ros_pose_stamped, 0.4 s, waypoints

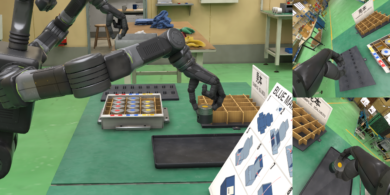R 631 -290 116, 3 0 -100, 99 -15 3, 40, tips 15 18 124, 24 73 126, 7 73 126, -10 42 56, -22 41 52. L 441 334 258, 0 0 -100, -100 1 0, 13, tips 15 -32 124, 23 -61 125, 6 -61 125, -10 -40 65, -21 -39 60. Base. Camera 233 -1532 486, 17 95 -26, 98 -18 -2
right_pose: {position: {x: 0.6315, y: -0.2905, z: 0.1162}, orientation: {x: 0.757, y: 0.653, z: 0.010, w: 0.010}}
right_gripper: {position: 0.0404}
right_thumb: {thumb_x: 0.0148, thumb_y: 0.0178, thumb_z: 0.1242}
right_index: {index_x: 0.0236, index_y: 0.0732, index_z: 0.1255}
right_middle: {middle_x: 0.0065, middle_y: 0.0733, middle_z: 0.1256}
right_ring: {ring_x: -0.0097, ring_y: 0.0416, ring_z: 0.0565}
right_little: {little_x: -0.0215, little_y: 0.0411, little_z: 0.0515}
left_pose: {position: {x: 0.4414, y: 0.3341, z: 0.2577}, orientation: {x: 0.703, y: -0.711, z: 0.001, w: 0.002}}
left_gripper: {position: 0.0134}
left_thumb: {thumb_x: 0.0147, thumb_y: -0.0324, thumb_z: 0.1244}
left_index: {index_x: 0.0233, index_y: -0.0605, index_z: 0.1251}
left_middle: {middle_x: 0.0062, middle_y: -0.0611, middle_z: 0.1253}
left_ring: {ring_x: -0.0096, ring_y: -0.0402, ring_z: 0.0655}
left_little: {little_x: -0.0212, little_y: -0.0390, little_z: 0.0598}
base: {forward: 0.0000, left: 0.0000, turn_left: 0.000}

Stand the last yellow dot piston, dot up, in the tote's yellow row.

right_pose: {position: {x: 0.6057, y: -0.1928, z: 0.1170}, orientation: {x: 0.693, y: 0.721, z: 0.007, w: 0.009}}
right_gripper: {position: 0.0257}
right_thumb: {thumb_x: 0.0158, thumb_y: 0.0284, thumb_z: 0.1228}
right_index: {index_x: 0.0231, index_y: 0.0670, index_z: 0.1245}
right_middle: {middle_x: 0.0065, middle_y: 0.0668, middle_z: 0.1240}
right_ring: {ring_x: -0.0107, ring_y: 0.0426, ring_z: 0.0555}
right_little: {little_x: -0.0211, little_y: 0.0410, little_z: 0.0515}
left_pose: {position: {x: 0.4413, y: 0.3345, z: 0.2574}, orientation: {x: 0.703, y: -0.711, z: 0.001, w: 0.002}}
left_thumb: {thumb_x: 0.0148, thumb_y: -0.0331, thumb_z: 0.1244}
left_index: {index_x: 0.0232, index_y: -0.0605, index_z: 0.1250}
left_middle: {middle_x: 0.0062, middle_y: -0.0612, middle_z: 0.1254}
left_ring: {ring_x: -0.0096, ring_y: -0.0403, ring_z: 0.0664}
left_little: {little_x: -0.0208, little_y: -0.0387, little_z: 0.0592}
